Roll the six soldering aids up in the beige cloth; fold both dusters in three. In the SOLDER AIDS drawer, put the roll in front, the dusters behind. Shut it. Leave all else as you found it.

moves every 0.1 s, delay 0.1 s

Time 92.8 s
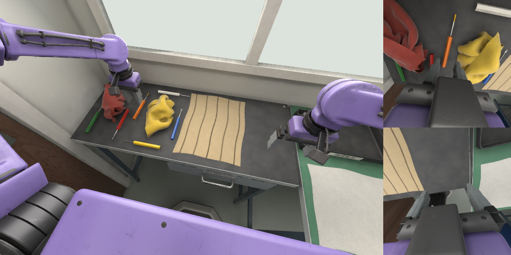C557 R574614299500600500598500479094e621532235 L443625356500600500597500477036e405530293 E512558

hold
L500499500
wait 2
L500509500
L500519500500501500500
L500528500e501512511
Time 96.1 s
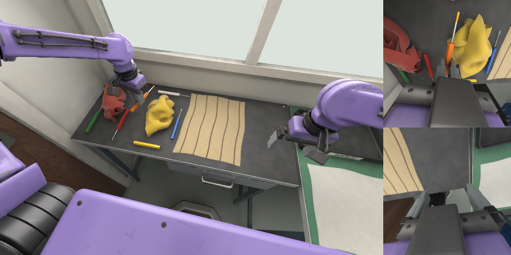C557 R574614299500600500598500479094e621532235 L450621351500600500586500449012e404530291 E512558

L533497483500524500500
L535499482500524500500e509499506
L536500481500524500500e510500508
L536500482500523500500e511501508
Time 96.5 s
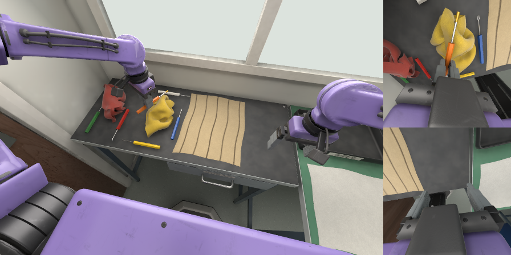C557 R574614299500600500598500479094e621532235 L461620346500600500570500428012e407529293 E512558

L536500481500523500500
L536500481500523500500
L536499481500524499500
L536500482499524499500
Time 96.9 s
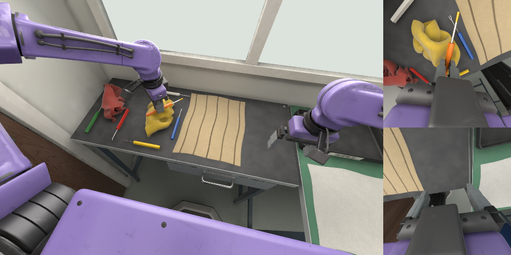C557 R574614299500600500598500479094e621532235 L473620340499600500549501413012e412528296 E512558

L535501482499524499500
L535502483499524500500e518502512
L537504482500523500500e520503513
L539506482500523500500
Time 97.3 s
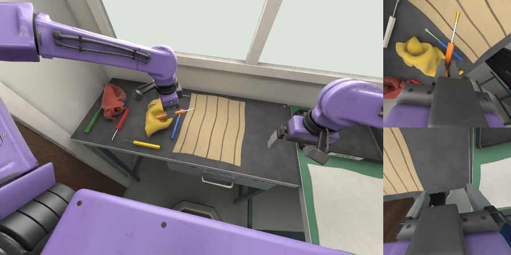C557 R574614299500600500598500479094e621532235 L484621334499600500525500403012e418528300 E512558

L544510481500522499500
L548513481500522499500
L551517481500522499500
L551519482500521500500e543513518
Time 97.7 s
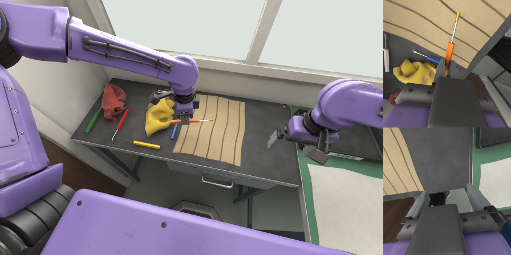C557 R574614299500600500598500479094e621532235 L499624329500600500500500400012e429530305 E512558

L546522484500519500500
L538524487500516499500
L526525491500511499500
L515524495
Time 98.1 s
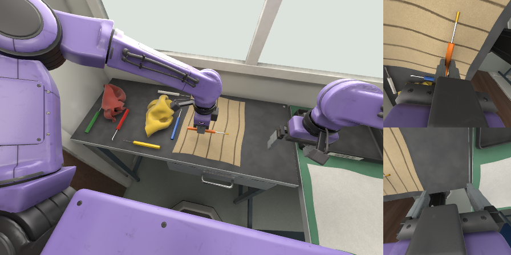C557 R574614299500600500598500479094e621532235 L512632324499600500481500402012e440535310 E512558

L506524498
L502522500
L500516500
L500509500
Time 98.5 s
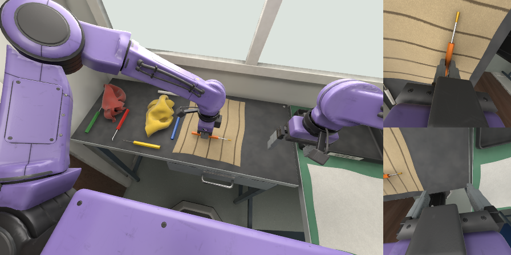C557 R574614299500600500598500479094e621532235 L513639324500600500479500402012e444538311 E512558

hold
hold
hold
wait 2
L500500500500500500510
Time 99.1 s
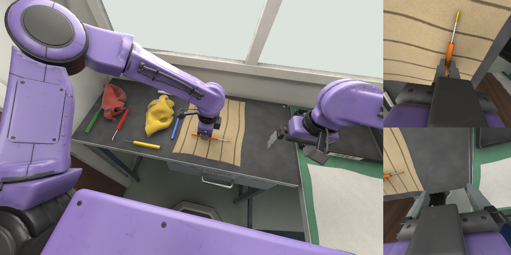C557 R574614299500600500598500479094e621532235 L513640324500600500480500402012e444539312 E512558

L500500500500500500509
hold
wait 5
L499485499
L496472498e486488493
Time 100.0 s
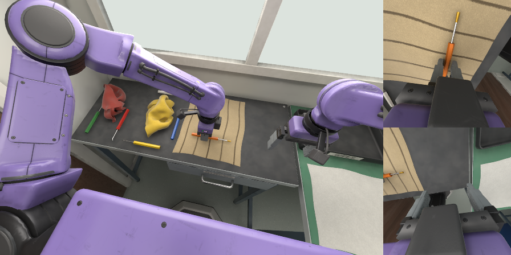C557 R574614299500600500598500479094e621532235 L513640324500600500480500402021e444538311 E512558

L485465493
L472469487500500500503
L458479482
L449487479500501500503
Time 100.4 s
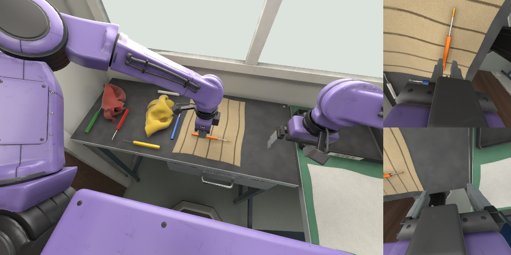C557 R574614299500600500598500479094e621532235 L508630321500600500479500402024e435532307 E512558

L444493477e445491481
L442495476e443496479
L441497479e441501477
L440500484e439506474
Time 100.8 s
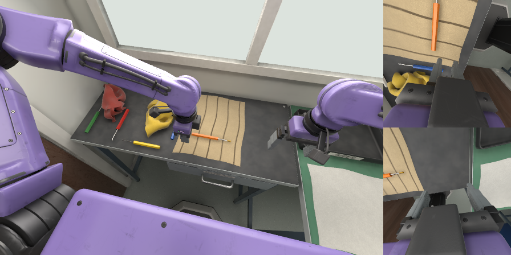C557 R574614299500600500598500479094e621532235 L491627314501600500479501402026e417530301 E512558

L439503492e439514472
L439506500500499501503e439521470
L439509507
L442513510
